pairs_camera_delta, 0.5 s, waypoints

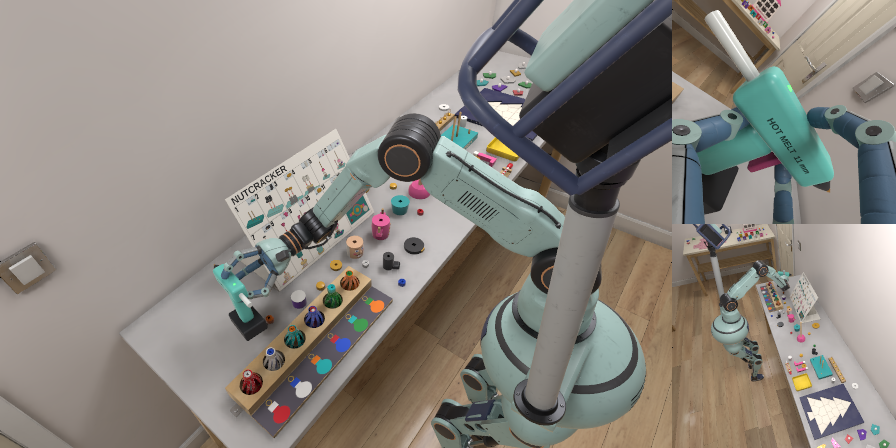R -238 139 991, -77 55 -33, -64 -69 33, 59, tips 0 -39 146, 29 15 146, -35 19 146. Base. Camera 970, -6 -71 -70

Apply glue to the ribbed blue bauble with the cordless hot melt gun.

position x=-1 y=+42 z=+43 rotation rx=+9.6 ry=-5.8 rz=+2.7 grip=-15 thumb thumb_x=+0 thumb_y=+5 thumb_z=-1 index index_x=-3 index_y=-3 index_z=-1 middle middle_x=+5 middle_y=-3 middle_z=-1 | base forward=+0 left=+0 turn_left=+0.0
